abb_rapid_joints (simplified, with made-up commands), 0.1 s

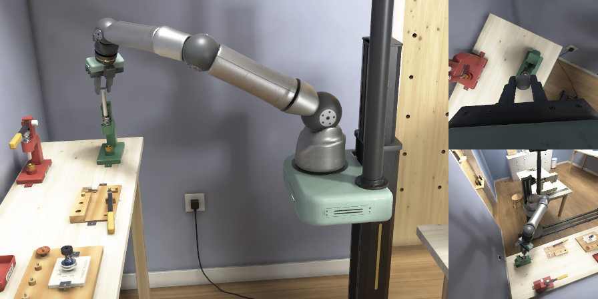R joints -7 58 -69 60 46 66 15, 684 -320 251, 21 -37 -91, -87 -49 0, 27. Torso joints 507. Base. Camera 434 1587 794, -7 -92 -38, -100 9 -4
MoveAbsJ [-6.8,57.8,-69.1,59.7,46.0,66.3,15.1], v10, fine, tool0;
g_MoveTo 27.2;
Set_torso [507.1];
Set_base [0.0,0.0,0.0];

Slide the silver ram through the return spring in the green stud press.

MoveAbsJ [-5.7,58.5,-68.8,58.6,46.5,66.2,14.9], v100, fine, tool0;
g_MoveTo 18.8;
Set_base [0.0,0.2,0.0];
